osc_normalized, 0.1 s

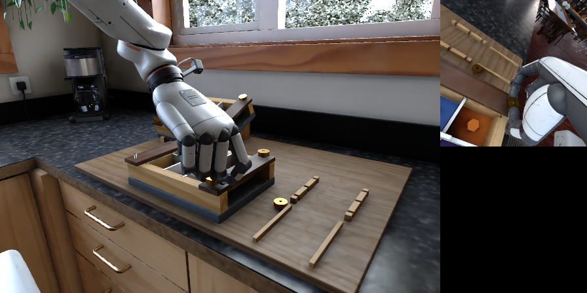R 474 -13 88, 1 1 -100, 4 -100 -1, 6, tips 20 47 154, 35 85 156, 9 64 89, -14 61 80, -32 60 72. Base. Camera 147 -382 334, 65 68 -33, 71 -70 -3

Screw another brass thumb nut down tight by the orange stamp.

[0.001, 0.009, -0.001, -0.001, -0.001, -0.312, 1.00, 0.000, 0.000, 0.000, 0.000, 0.000, 0.000, 0.000, 0.000, 0.000, 0.000, 0.000, 0.000, 0.000, 0.000, 0.000, 0.000, 0.000, 0.000]
